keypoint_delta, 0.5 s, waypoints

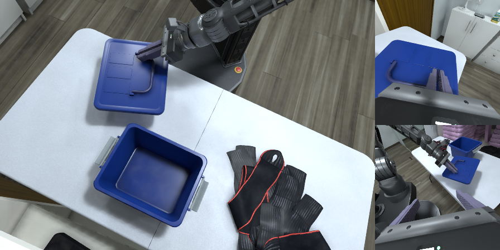R -131 481 781, 46 71 -54, -78 2 -63, 110. L -76 663 490, -78 62 5, 6 0 100, 9. Camera 797, 9 93 36, 99 -10 0

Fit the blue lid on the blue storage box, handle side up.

R500500501500500499500500499 L489448464500497420516497439
